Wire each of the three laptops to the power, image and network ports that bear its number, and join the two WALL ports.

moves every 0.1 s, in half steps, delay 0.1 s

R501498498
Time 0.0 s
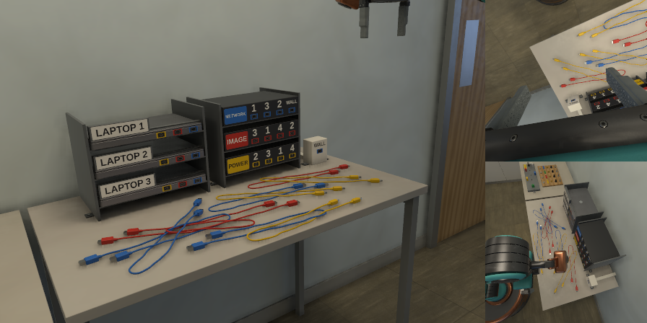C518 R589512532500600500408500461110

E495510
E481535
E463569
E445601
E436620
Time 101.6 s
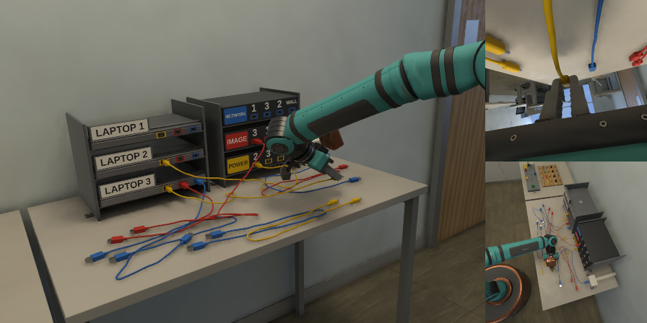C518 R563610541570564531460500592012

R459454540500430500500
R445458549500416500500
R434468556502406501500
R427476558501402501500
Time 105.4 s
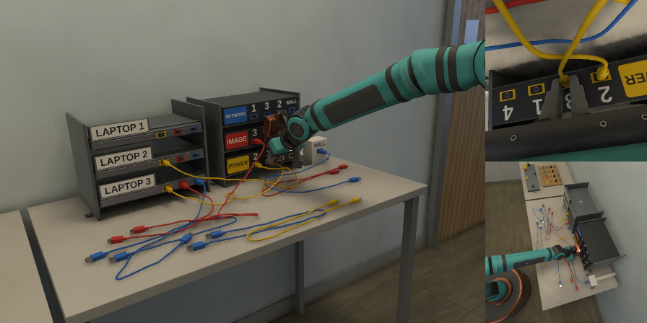C518 R517609581461567563415500447012

R504498498
hold
hold
R502498497500500500512
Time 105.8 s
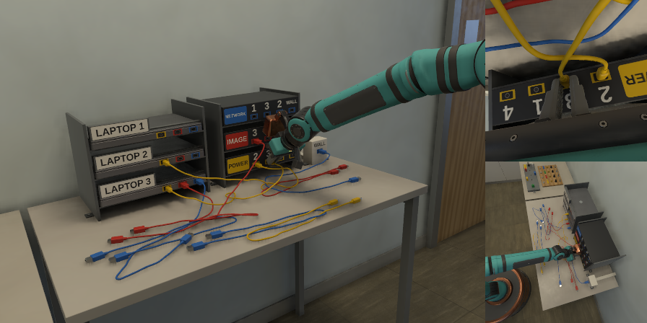C518 R517609581460566564415500447012

hold
hold
hold
R507490493
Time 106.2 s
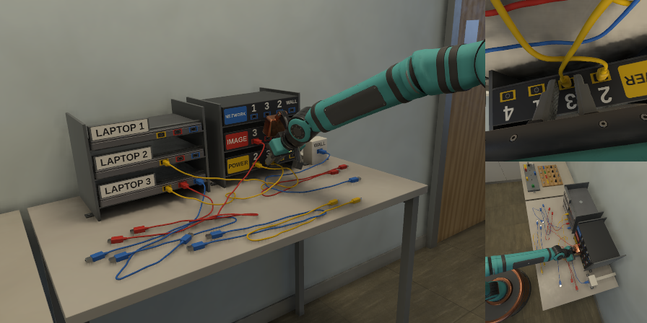C518 R518609581460566564415500447024

R513476482500502500500
R526458462500510500500
R538440439500520500500
R549434415500536500500
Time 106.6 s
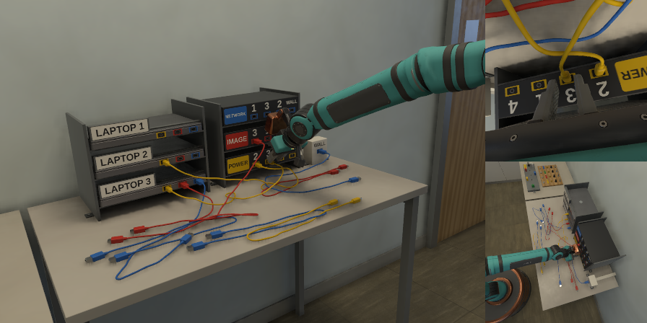C518 R520605577462566565414500449024

R558434397500550500500
R564446387500562500500
R567460378500574500500
R566474374503582499500
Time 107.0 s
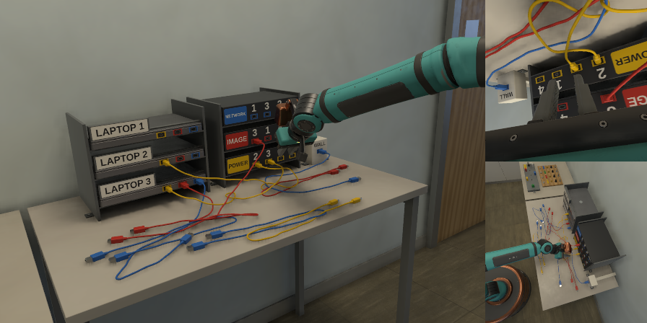C518 R528596561480566572404499474024

R566490369502590498500
R564504368502594498500
R562518367500596498500
R560532370500596498500
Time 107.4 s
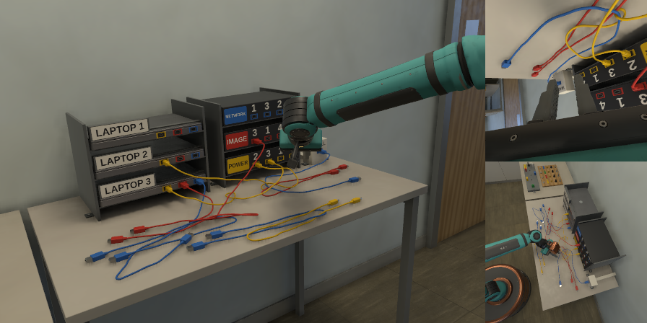C518 R539594541515565574402499521024

R558546375498596499500
R554556392499590498500
R547564414496578498500
R537562440498560497500
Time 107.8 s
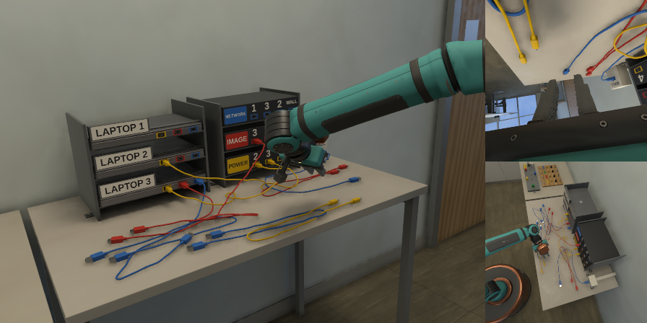C518 R547601522549565558425498566024

R527556465497540497500
R519542482498522499500
R509524492497510500500
hold
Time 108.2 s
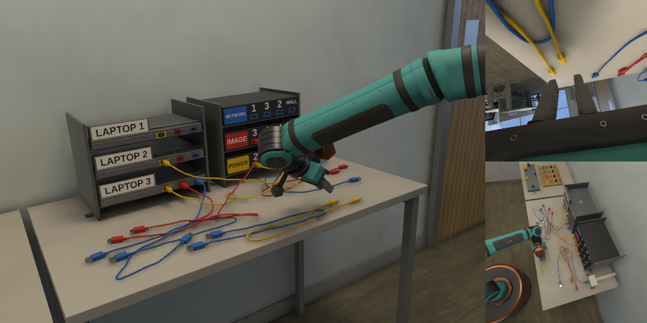C518 R551610517562564545441499581024

hold
hold
R516514509500502500500
R529530518500504500500
R535544523
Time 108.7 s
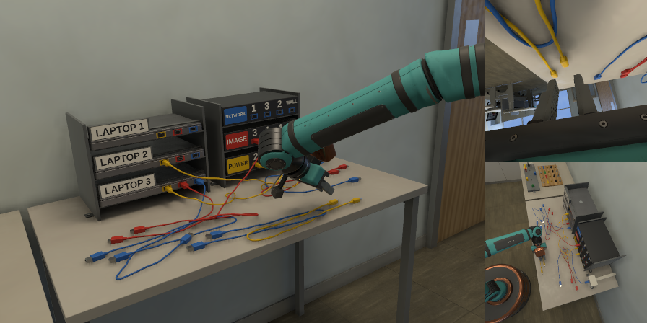C518 R552611517562565544442500581024

R529546518
R518540510
R509532504
hold
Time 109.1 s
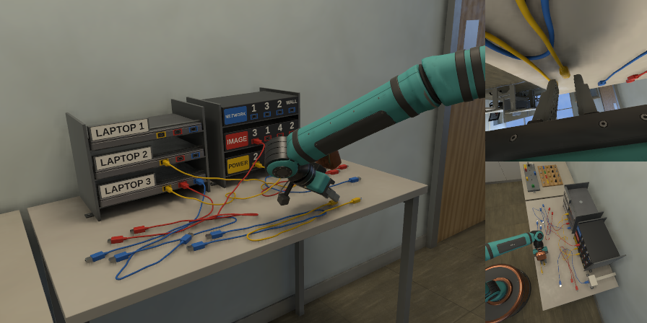C518 R556618520563565543443500582024

R504508501500500500476
R503500499
hold
hold
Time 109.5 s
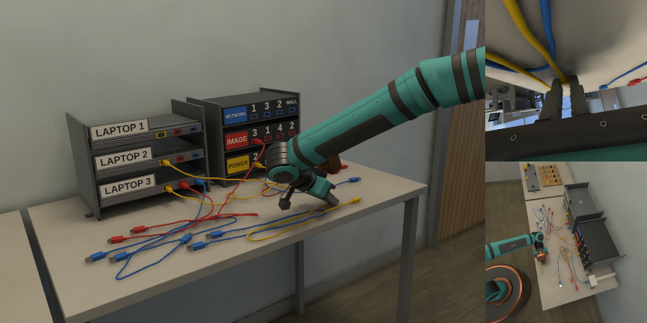C518 R557621520563565543443500582012

hold
R503488499
R503476499
R503460499
R501448498
R501450498
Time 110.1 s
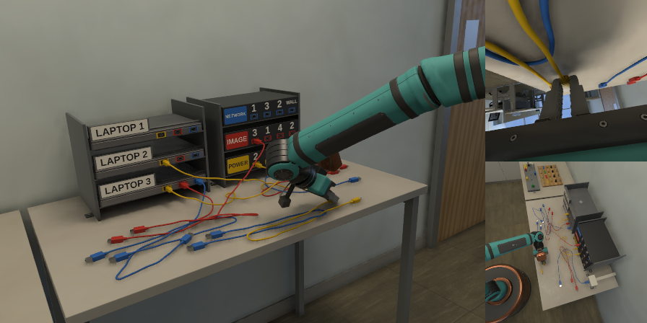C518 R557618520563565543443500582012

R501456498
R503472499
hold
hold
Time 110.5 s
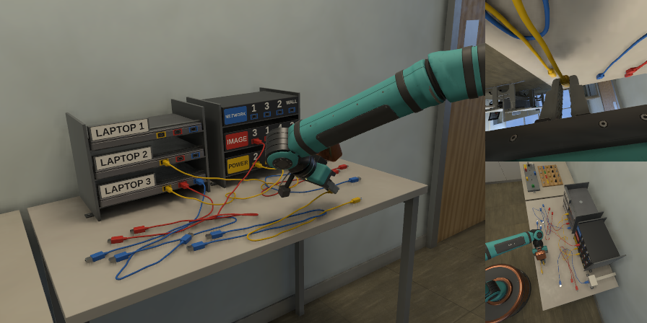C518 R556611520563565543443500582012

hold
R496482499500496500500
R486466500500490500500
R457442502500474500500
R427426502500460500500
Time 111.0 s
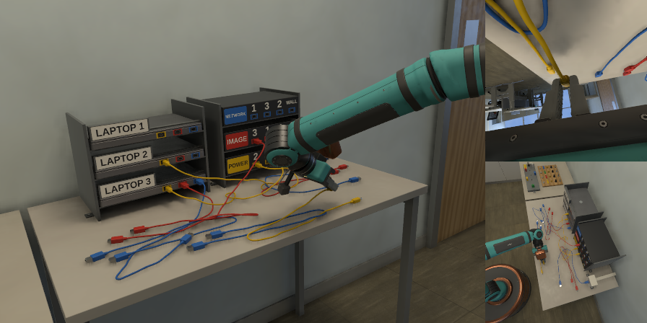C518 R556609520562565544442500582012

R392416500502448501500
R367412499502442501500
R350416498501438501500
R341418499500436500500
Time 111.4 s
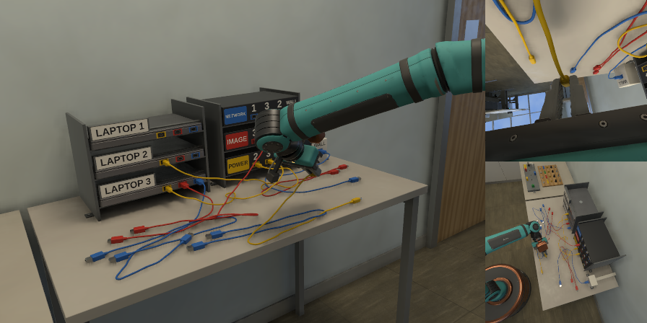C518 R541597520550565558424500565012

R337424499500436500500
R334426499501436502500
R333430499501436502500
R332432498503436501500
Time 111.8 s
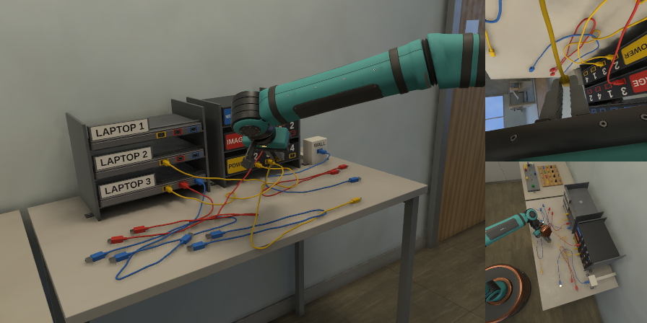C518 R515585520528565571407501536012

R331436498502436501500
R329438501502436502500
R327444502500436502500
R328448505500436502500
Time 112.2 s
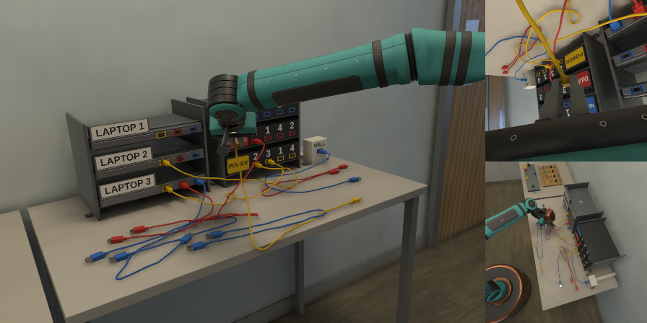C518 R488575520502565576400501502012

R331456509500436504500
R338462513501438504500
R359476519501444504500
R384488524501452503500
